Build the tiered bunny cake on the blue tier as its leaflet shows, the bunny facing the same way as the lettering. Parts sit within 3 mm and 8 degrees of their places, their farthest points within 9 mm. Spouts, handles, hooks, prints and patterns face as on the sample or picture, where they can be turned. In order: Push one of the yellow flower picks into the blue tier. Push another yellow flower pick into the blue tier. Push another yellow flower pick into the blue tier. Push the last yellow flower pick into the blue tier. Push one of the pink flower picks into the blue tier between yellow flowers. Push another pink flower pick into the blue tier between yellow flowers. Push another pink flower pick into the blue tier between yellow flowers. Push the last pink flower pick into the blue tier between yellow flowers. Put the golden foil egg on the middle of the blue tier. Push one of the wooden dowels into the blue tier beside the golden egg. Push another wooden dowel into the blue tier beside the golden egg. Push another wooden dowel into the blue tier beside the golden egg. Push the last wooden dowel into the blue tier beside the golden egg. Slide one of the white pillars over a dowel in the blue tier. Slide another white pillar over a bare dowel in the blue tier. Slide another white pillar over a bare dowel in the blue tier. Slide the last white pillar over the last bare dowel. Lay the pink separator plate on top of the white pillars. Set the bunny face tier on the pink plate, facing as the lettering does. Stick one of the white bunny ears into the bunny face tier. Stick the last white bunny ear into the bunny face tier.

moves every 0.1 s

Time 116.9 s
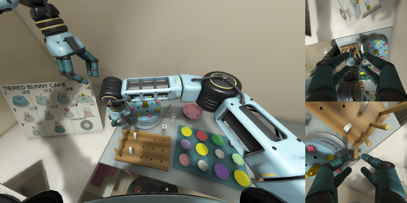C549 R463608315491599515414500449021t519482631i519519631m481518631r481482631e545550302 L440554327516598492545500589028t519523631i519478631m481478631r481523631e394513266

R501506498t500505500i500496500m500495500r500505500
Rt500505500i500496500m500495500r500505500
Rt500505500i500496500m500495500r500505500
Rt500505500i500496500m500495500r500505500
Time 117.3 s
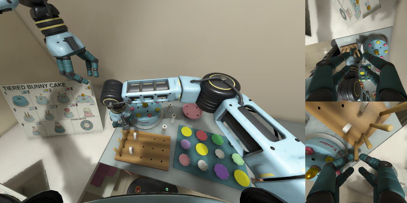C549 R464609315491599515414500449010t519489631i519515631m481513631r481488631e545551302 L440554327516598492545500589028t519523631i519478631m481478631r481523631e394513266

Rt500505500i500496500m500495500r500505500
R501498500t500501500i500501500m500495500r500505500
R501487499m500495500r500505500
R502473500t500502499i500498500m500499500r500501500
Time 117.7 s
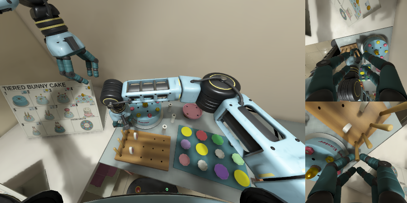C549 R463609315491599515414500449009t519491632i519515631m481507631r481493631e545551302 L440554327516598492545500589028t519523631i519478631m481478631r481523631e394513266

R504454502t500512495i500483493m500486493r500515492
R508442506t500521488i500469483m500473482r500528481
R518438516t500526483i500462474m500465473r500535472
R529444527t500525484
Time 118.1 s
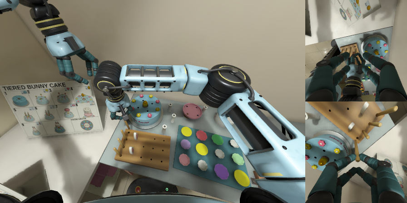C549 R465595316491598515414500449003t519494630i519513631m481505630r481495630e547544302 L440554327516598492545500589028t519523631i519478631m481478631r481523631e394513266

R540457538t500523485i500462474m500467474r500533474
R547471545t500523486
R550486549
R549500548
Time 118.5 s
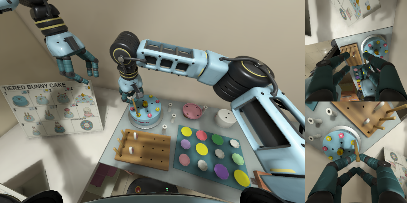C549 R479581330491598515414499449003t519494630i519513631m481505630r481496630e557540302 L440554327516598492545500589028t519523631i519478631m481478631r481523631e394513266

R540512539
R529518527
R517515514
R508509506
